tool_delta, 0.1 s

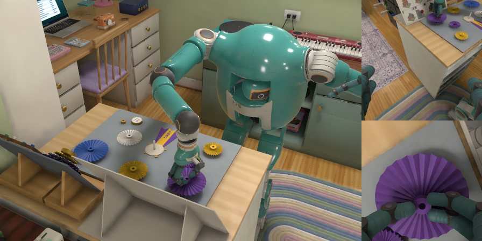R 18 867 881, 0 100 0, -81 -1 -58, 14, tips 0 -17 129, 12 14 131, -12 15 131. L 559 664 1033, -69 63 -36, -41 8 91, 126, tips 0 75 145, 12 -74 147, -12 -74 147. Base. Camera 1747, 0 58 82, 100 0 0

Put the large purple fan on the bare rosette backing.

R472498475500500500486t500505498i500496498m500495498 L500500500 B500500500
